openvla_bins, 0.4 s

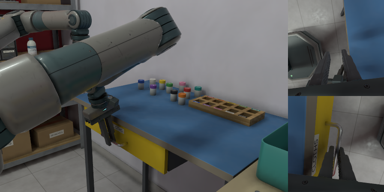R -132 176 999, 17 88 45, -72 42 -55, 12. L -246 -40 1031, -2 95 30, 75 -19 63, 30. Base. Camera 1155, 1 -95 -30

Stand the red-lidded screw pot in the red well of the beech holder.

125 129 125 128 128 128 55 128 128 128 128 128 128 60 128 128 128
